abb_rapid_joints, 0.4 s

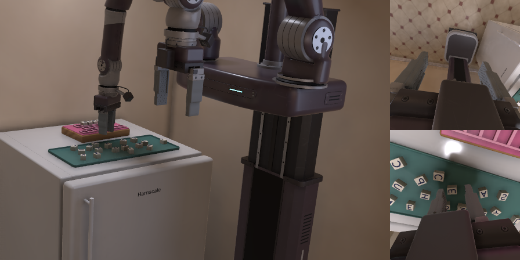R joints 79 56 22 96 0 5 -17, 132 -543 65, 0 -1 -100, -88 -47 0, 36. L joints -9 18 8 118 0 36 9, 391 134 321, 0 0 -100, 0 -100 0, 94. Torso joints 893. Base. Camera 1075 960 554, -65 -72 -26, -76 65 8
T_ROB_R: MoveAbsJ [78.6,55.8,22.3,95.9,0.5,5.2,-17.0], vmax, fine, tool0;
T_ROB_R: g_MoveTo 35.7;
T_ROB_L: MoveAbsJ [-9.2,18.0,8.1,118.5,0.0,35.5,9.2], vmax, fine, tool0;
T_ROB_L: g_MoveTo 94.0;
Set_torso [893.2];
Set_base [0.0,0.0,0.0];

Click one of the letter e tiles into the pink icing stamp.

T_ROB_R: MoveAbsJ [77.7,54.6,24.7,98.4,-2.9,1.7,-5.1], vmax, fine, tool0;
T_ROB_L: MoveAbsJ [-9.2,18.0,8.1,118.5,0.0,35.5,9.1], vmax, fine, tool0;
